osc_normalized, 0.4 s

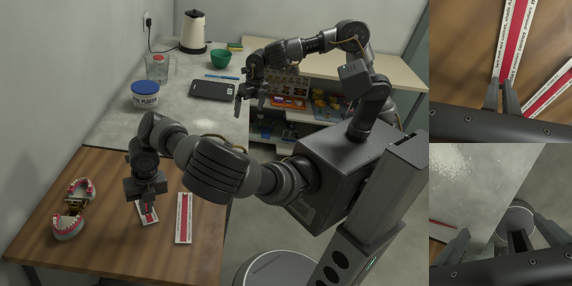R 453 60 121, 0 0 -100, 0 -100 0, 110. L 264 591 47, 0 0 -100, -20 -98 0, 8. Base. Camera -297 838 774, 61 -51 -61, -58 -81 10

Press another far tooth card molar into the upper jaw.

[0.000, 0.000, 0.000, 0.000, 0.000, 0.000, -1.00, 0.220, 0.424, 0.198, -0.008, 0.006, -0.165, 0.89, 0.000, 0.000, 0.000]
